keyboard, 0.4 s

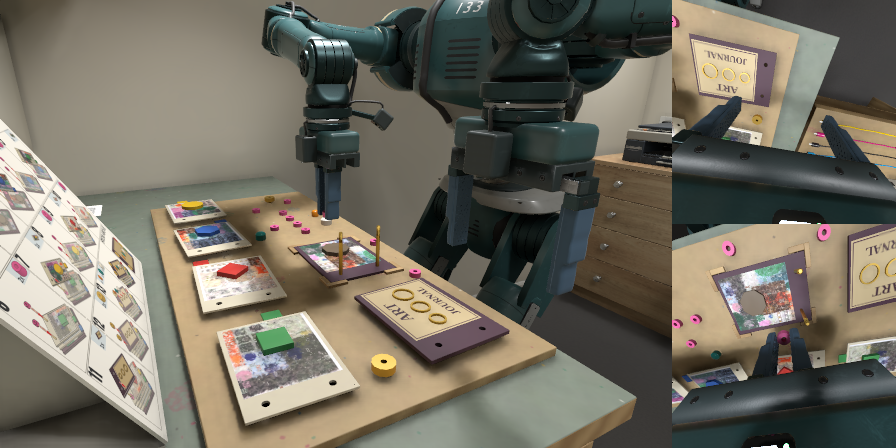R -13 183 607, -1 100 0, 45 1 -89, 17. L 155 151 357, 0 100 0, 45 0 -89, 110. Base. Camera 1097, 0 32 95, 100 1 0

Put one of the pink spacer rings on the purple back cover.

R> d17 r10 s26 x6
